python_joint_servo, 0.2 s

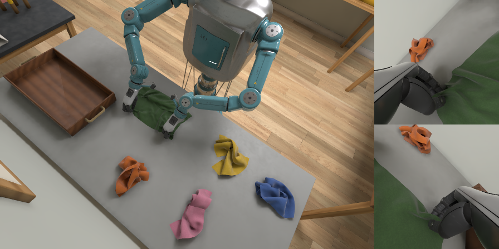R joints 68 34 -90 85 31 -53 69, 574 -164 813, 1 0 -100, 100 5 1, 3, tips 16 42 122, 21 58 124, 4 61 124. L joints 68 23 -91 84 26 -64 79, 556 85 813, 1 0 -100, -100 -1 -1, 4, tips 16 -39 122, 21 -57 123, 4 -60 124. Torso joints 326. Base. Camera 949 357 1792, -44 -20 -87, -60 79 12
right.servo_j([1.185, 0.588, -1.562, 1.481, 0.536, -0.933, 1.199])
right.gripper.move(0.003)
right.move_thumb(0.016, 0.042, 0.122)
right.move_index(0.021, 0.058, 0.124)
right.move_middle(0.004, 0.061, 0.124)
left.servo_j([1.180, 0.398, -1.585, 1.470, 0.454, -1.113, 1.380])
left.gripper.move(0.004)
left.move_thumb(0.016, -0.039, 0.122)
left.move_index(0.021, -0.057, 0.123)
left.move_middle(0.004, -0.060, 0.124)
torso.move(0.326)
base.move(0.000, 0.000, 0.000)

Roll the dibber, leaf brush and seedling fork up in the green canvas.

right.servo_j([1.181, 0.585, -1.566, 1.473, 0.542, -0.930, 1.195])
right.gripper.move(0.000)
right.move_thumb(0.016, 0.046, 0.120)
right.move_index(0.021, 0.055, 0.123)
right.move_middle(0.004, 0.059, 0.123)
left.servo_j([1.175, 0.395, -1.588, 1.460, 0.457, -1.108, 1.377])
left.gripper.move(0.000)
left.move_thumb(0.016, -0.046, 0.120)
left.move_index(0.021, -0.053, 0.123)
left.move_middle(0.004, -0.059, 0.124)
